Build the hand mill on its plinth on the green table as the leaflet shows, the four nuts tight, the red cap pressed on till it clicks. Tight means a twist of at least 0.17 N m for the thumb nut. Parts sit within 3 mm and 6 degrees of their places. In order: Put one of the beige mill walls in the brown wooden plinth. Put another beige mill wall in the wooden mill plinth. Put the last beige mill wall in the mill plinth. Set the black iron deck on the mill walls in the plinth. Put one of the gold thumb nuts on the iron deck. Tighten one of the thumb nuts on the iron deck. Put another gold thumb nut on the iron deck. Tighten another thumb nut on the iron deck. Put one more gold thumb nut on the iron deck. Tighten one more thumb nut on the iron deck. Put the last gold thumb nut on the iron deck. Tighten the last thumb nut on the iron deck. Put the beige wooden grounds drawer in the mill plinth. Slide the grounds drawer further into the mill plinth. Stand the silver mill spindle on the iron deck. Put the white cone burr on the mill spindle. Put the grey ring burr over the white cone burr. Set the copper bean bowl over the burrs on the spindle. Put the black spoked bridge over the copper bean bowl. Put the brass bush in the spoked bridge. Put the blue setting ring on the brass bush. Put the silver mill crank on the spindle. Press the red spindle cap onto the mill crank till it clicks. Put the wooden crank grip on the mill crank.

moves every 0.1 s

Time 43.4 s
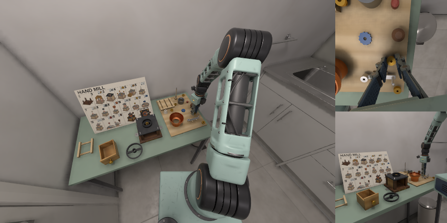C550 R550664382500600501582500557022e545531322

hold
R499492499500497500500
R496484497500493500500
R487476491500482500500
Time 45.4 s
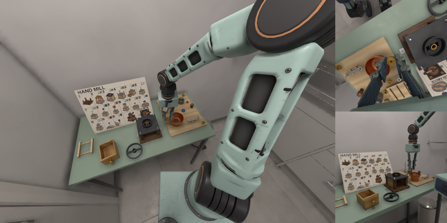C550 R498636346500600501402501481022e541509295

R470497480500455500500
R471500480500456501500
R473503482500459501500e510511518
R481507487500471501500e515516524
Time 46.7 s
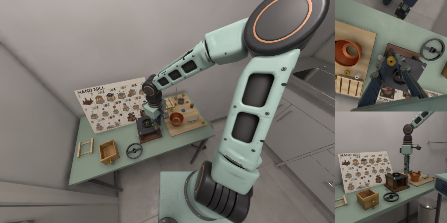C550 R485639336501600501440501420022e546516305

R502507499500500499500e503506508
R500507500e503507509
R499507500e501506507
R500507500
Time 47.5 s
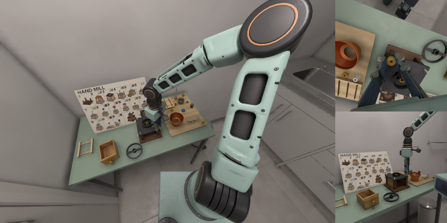C550 R485643336501600500438501421022e547519309

R500500500500525500500
R500500500500539500500
R500500500500550500500
R500500500501555500500
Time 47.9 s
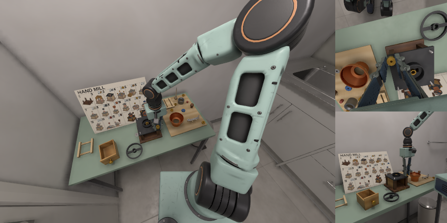C550 R485643336501600500407501463022e542515305

R500500500501555500500
R500500500500556500500
R500500500500556500500
R500500501500555500500
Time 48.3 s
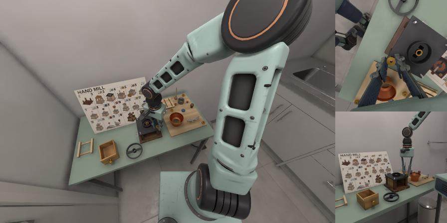C550 R484643337501600500415500553022e533511300

R500500501500555500500
R500500501501555500500
R500500501501556500500
R501500501500555500500
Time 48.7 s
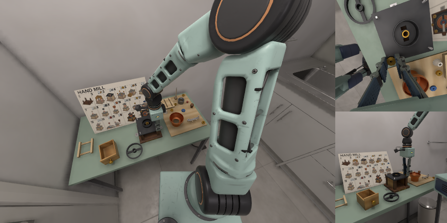C550 R484643337501600501482500598022e527509296

R501500501501555500500
R501500501501555500500
R501500501500556500500
R501500500500555500500
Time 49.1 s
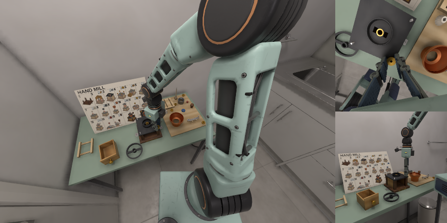C550 R484642337500600501560499580022e522508293

R502500500501556500500
R502500500501556500500
R502500500500555500500
R502500500500556500500
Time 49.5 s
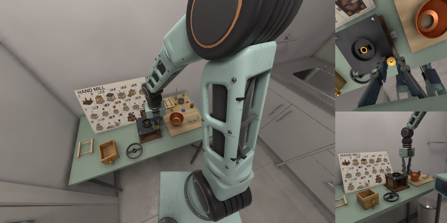C550 R484642337500600501600499508022e518507290

R502500499500556501500
R501500499500555501500
R501500499500555500500
R501500499500555500500
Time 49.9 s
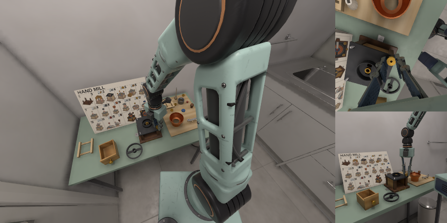C550 R484642337500600501580500440022e514507288

R501500499500555500500
R501500499500555500500
R500500499500555500500e495499496
R500500499500555500500
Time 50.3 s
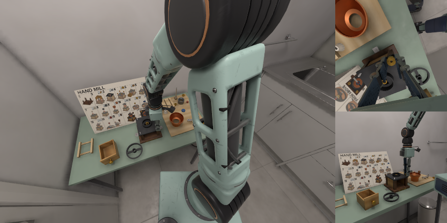C550 R484642337500600500499500400022e511507286

R500500499501556500500
R500500499501556500500
R500500499500554501500
R500500499500544500500
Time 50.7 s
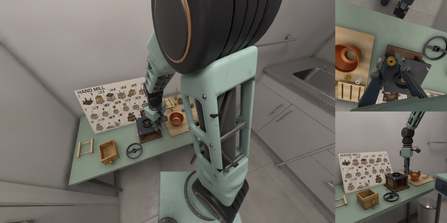C550 R484643337500600501434500425022e507507284

R500500499500532500500
R500500500500517500500
hold
hold
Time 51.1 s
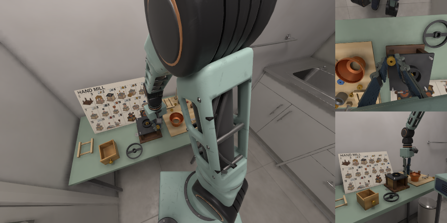C550 R484643337500600501414500449022e506507283

hold
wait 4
R500500500500500500514
hold
hold
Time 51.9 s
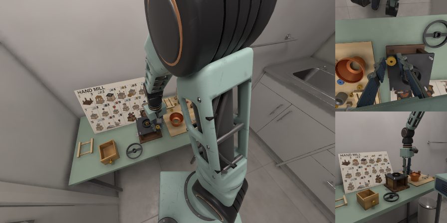C550 R484643337500600501414500449032e506507283

hold
R500500500500494500500
R500500500500483500500
R500500501500469500500
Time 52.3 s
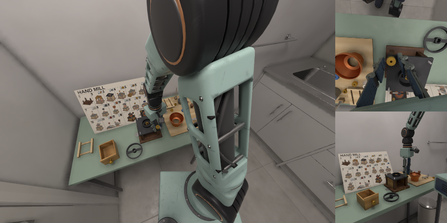C550 R484643337500600501425500434036e506507283

R501500501500456500500
R501500501500447500500
R500500500500445500500
R500500500500445500500
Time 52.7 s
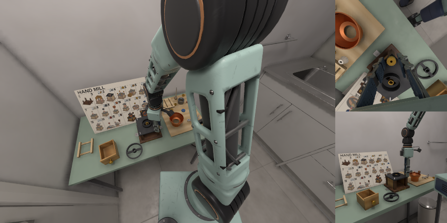C550 R484643337500600501493501400036e510507285

R500500501500445499500
R500500501500445499500
R500500501500444500500
R500500500500444500500
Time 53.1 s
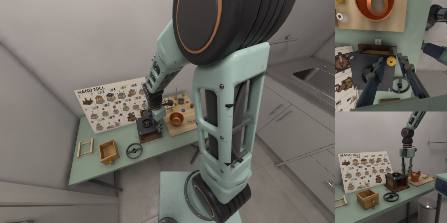C550 R485643337500600501569501428036e513507287

R500500500500444500500
R499500500499444500500
R500500501499444499500
R500500501500445499500
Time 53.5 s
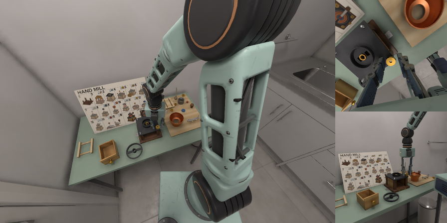C550 R484643337500600501600500493036e517507290

R499500500500445500500
R499500500500444500500
R499500500500444500500
R499500499500444500500
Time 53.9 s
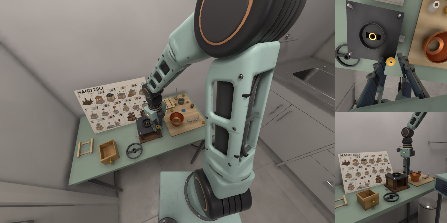C550 R484643337500600501565499576036e521508292

R500500499500445500500
R500500500500445499500
R500500500500445499500
R500500499500444500500
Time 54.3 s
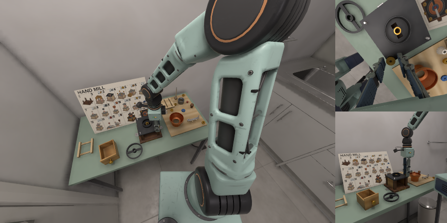C550 R484643337501600501498499600036e525509295

R500500499499445500500
R500500499500445499500
R500501500500444500500
R501500499500444500500
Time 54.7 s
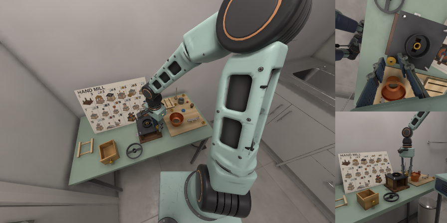C550 R484643337501600501418500557036e531510298

R501500500500445500500
R500500500500445499500
R500500500500445499500
R501500500500444500500
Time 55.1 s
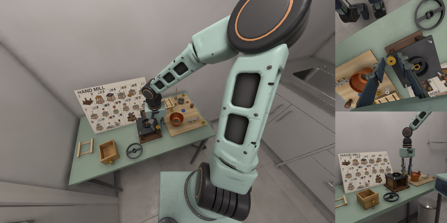C550 R484643337501600501401502488036e537513303

R501501500499444500500
R501501500500451500500
R500500500500463500500
R500500500500476500500
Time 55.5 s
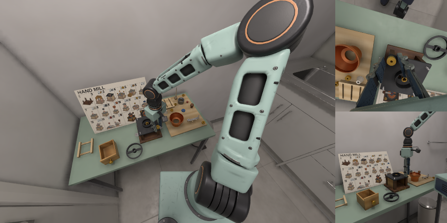C550 R485643336501600501437501422036e545517308

R500500500500490500500
R500500500500498500464
hold
hold
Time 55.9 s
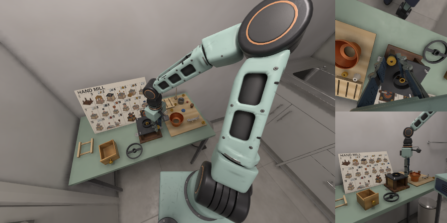C550 R485643336501600501441501419025e546518308

hold
hold
hold
R500500500500506500500
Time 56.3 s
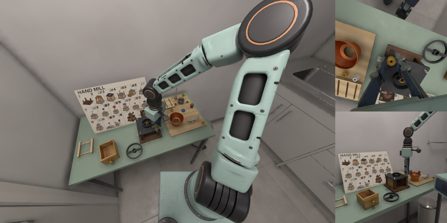C550 R485643336501600501441501419023e546518308

R500500500500517500500
R500500500500532500500
R500500500500545500500
R500500500500552500500
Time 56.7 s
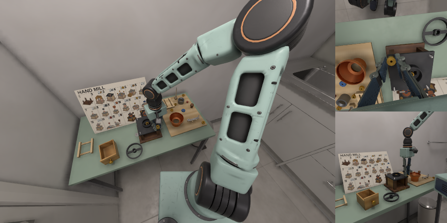C550 R485643336501600500408501461023e541515305

R500500500500556500500
R500500501500557500500
R500500501500555500500
R500500501500555500500
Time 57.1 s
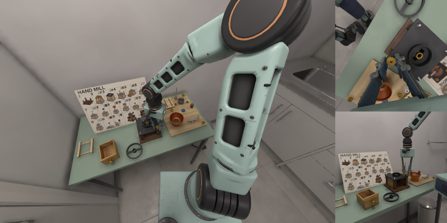C550 R484643337500600500410500543023e534511300

R500500501500555500500
R500500501500555500500
R501500501500555499500
R501500501500556499500
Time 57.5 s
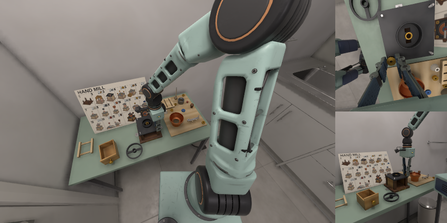C550 R484643337500600500471500596023e527509296

R501500501500556500500
R501500501500555500500
R501500501500555500500
R502500501500556499500
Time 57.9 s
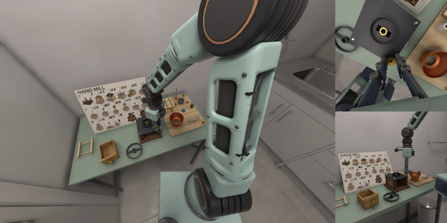C550 R484643337500600501551500586023e522508293

R502500501500556499500
R502500500500556500500
R502500500500556500500
R502500500500555500500
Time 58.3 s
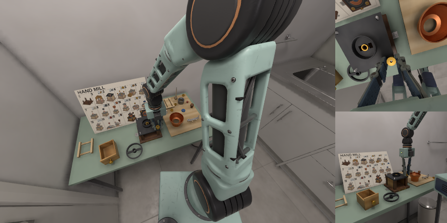C550 R484643337500600501598500519023e518507290

R502500500500555500500
R502500500500556500500
R502500499500556500500
R502500499500556500500
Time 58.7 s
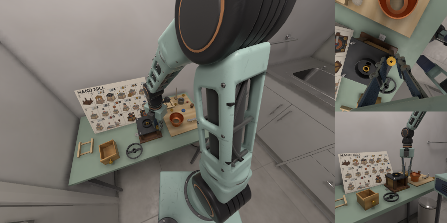C550 R484643337500600501580501440023e514507288

R501500499500555500500
R501500499500555500500
R501500499500556500500
R501499499500556500500
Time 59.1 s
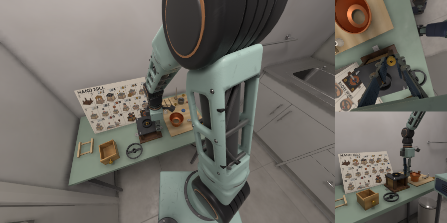C550 R484643337500600501509501400023e510507286

R501499499500556500500e495500496
R500499499500555500500
R500499499500556500500
R500499500500549500500
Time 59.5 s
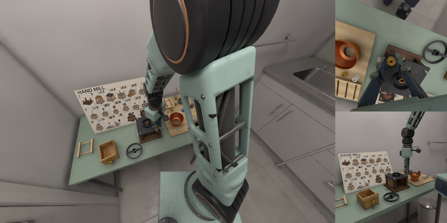C550 R484643337500600500433500426023e507507284

R500499500500538500500
R500499500500525500500
R500499500501511500500
hold
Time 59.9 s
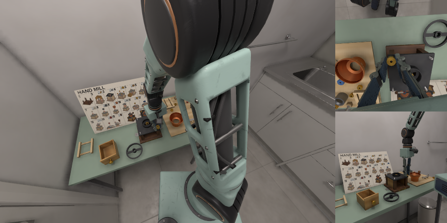C550 R484643337500600501414500449023e505507282

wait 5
R500498500
hold
hold
R501498500500500500512
hold
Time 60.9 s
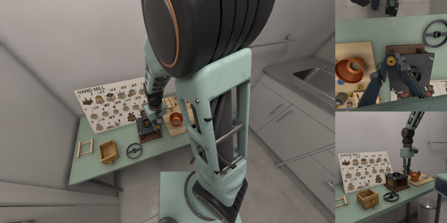C550 R484643337499600501414500449024e505507282

hold
hold
R500501500500493500500
R500501500500482500500
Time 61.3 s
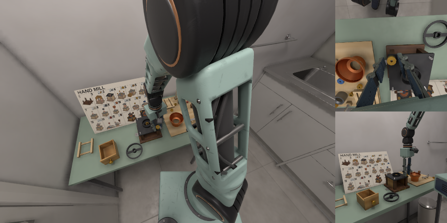C550 R484642337499600501416500446035e506507282

R500500500500469499500
R501500500500455499500
R500500500500447500500
R501500501500445500500
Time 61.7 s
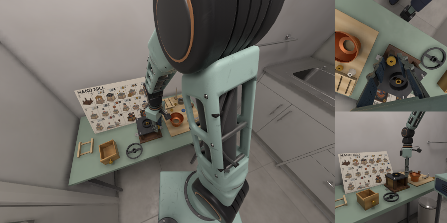C550 R484642337500600501463501407035e508507284

R501500501500445499500
R500500501500445499500
R499500501499444500500
R499500501499444500500
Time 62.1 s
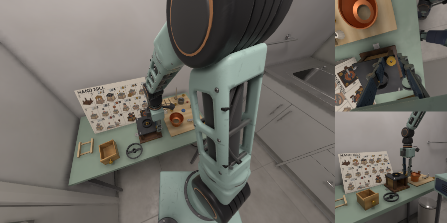C550 R485642337500600501534501406035e512507286

R500500500500444500500
R500500500500445500500
R500500500500445500500
R499500501500444499500
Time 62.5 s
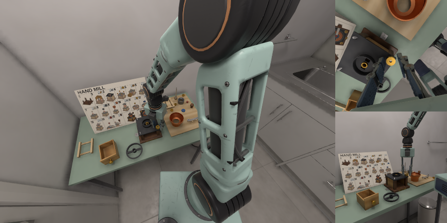C550 R484642337500600501596500471035e515507288

R499500500500444499500
R499500500500444500500
R500500500499445500500
R500500500499445499500
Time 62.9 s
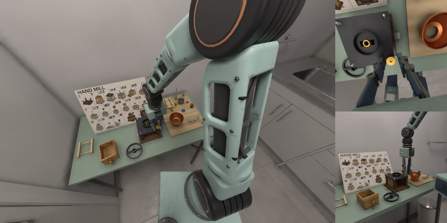C550 R484643337500600501585499552035e519507291

R499500500500444499500
R499500500500444500500
R500500499500445500500
R500500500500444500500
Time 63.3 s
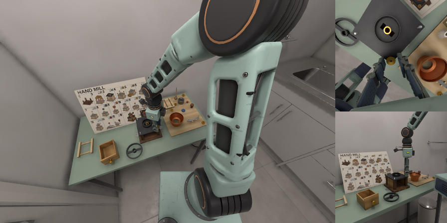C550 R484643337501600501519499598035e523508293

R500501499500444500500
R500501499500444500500
R500500499500445499500
R500500499500444499500
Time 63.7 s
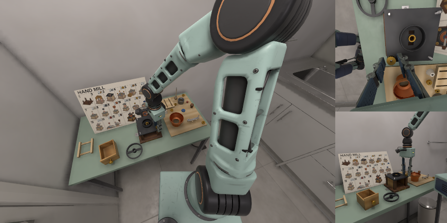C550 R484643337501600501439500579035e528509297

R500500500500445500500
R501500500499445500500
R501500500499445500500
R501500501500444500500
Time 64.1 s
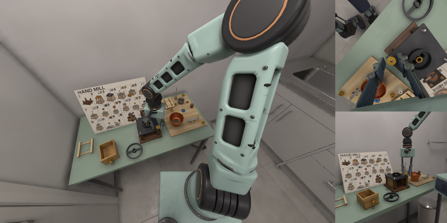C550 R484643337501600500402501519035e535512301

R501500500500445500500
R500500499500445500500e515508511
R501500500500451500500
R500501500500461500500
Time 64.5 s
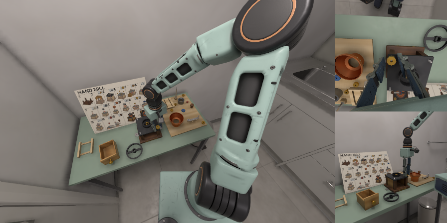C550 R485643336501600500425501434035e542515305

R500501500500476500500e512509509
R500500501500490500500
R501500500500498500464
R500500500
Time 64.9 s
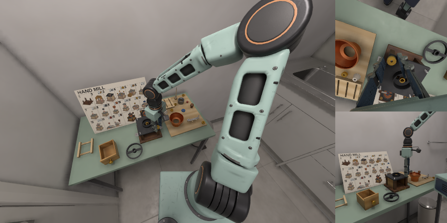C550 R485643337501600500441501419035e545518308

hold
hold
hold
hold
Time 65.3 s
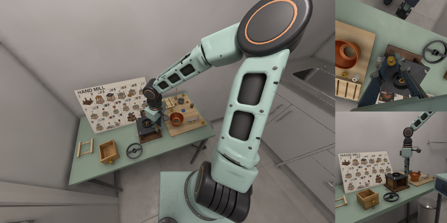C550 R485643336501600500441501419022e545518308

R500500500500507500500
R500500500500518500500
R500500500500531500500
R500500500500544500500
